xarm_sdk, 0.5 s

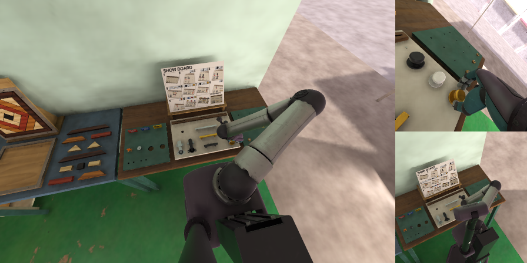R 359 -175 929, 0 0 -100, 17 -99 0, 35, tips 15 22 125, 24 71 126, 6 72 126, -10 41 65, -22 40 58. Base. Head -12 60. Camera 7 139 1751, 49 -10 -87, -20 -98 0
arm.set_servo_cartesian([359.3, -174.8, 929.4, -180.0, -0.2, 9.7])
arm.set_gripper_position(308)
arm.move_thumb(14.9, 21.6, 124.6)
arm.move_index(23.5, 71.1, 125.7)
arm.move_middle(6.4, 71.7, 125.5)
arm.move_ring(-9.7, 41.2, 64.8)
arm.move_little(-21.6, 39.7, 57.7)
base.move(0.0, 0.0, 0.0)
head.move(-11.5, 60.1)

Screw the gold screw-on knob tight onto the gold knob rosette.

arm.set_servo_cartesian([358.0, -170.0, 930.2, -180.1, -0.2, 79.6])
arm.set_gripper_position(304)
arm.move_thumb(14.5, 21.8, 124.5)
arm.move_index(23.5, 71.0, 125.7)
arm.move_ring(-9.8, 40.2, 65.8)
arm.move_little(-20.8, 38.6, 59.7)
